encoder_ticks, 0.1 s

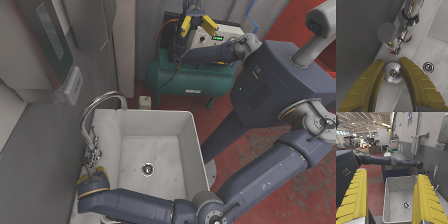R joints 34 38 26 138 -84 96 -21, 334 -231 1330, 13 99 -7, 97 -14 -18, 110. L joints 66 24 -64 51 -115 76 -69, 806 174 885, 22 -48 -85, -90 -43 0, 36. Camera 645 366 1623, -26 -55 -80, -97 19 18
2438,2482,2340,3620,1095,3141,1811,110,2796,2322,1317,2633,739,2917,1266,36

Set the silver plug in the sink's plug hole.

2438,2481,2340,3620,1095,3141,1811,110,2796,2323,1317,2633,738,2916,1267,0
